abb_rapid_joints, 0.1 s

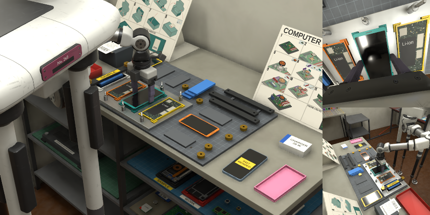R joints -61 100 101 120 87 76 -42, 659 14 897, 1 0 -100, -29 -96 0, 77. Torso joints 673. Base. Camera -774 -891 1929, 73 42 -54, 49 -87 -2
MoveAbsJ [-60.8,99.6,100.8,120.4,87.3,75.7,-41.9], vmax, fine, tool0;
g_MoveTo 77.3;
Set_torso [672.7];
Set_base [0.0,0.0,0.0];

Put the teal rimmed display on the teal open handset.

MoveAbsJ [-60.7,99.3,101.3,120.4,87.8,75.4,-42.0], vmax, fine, tool0;
g_MoveTo 73.3;
Set_base [-0.1,0.1,0.0];
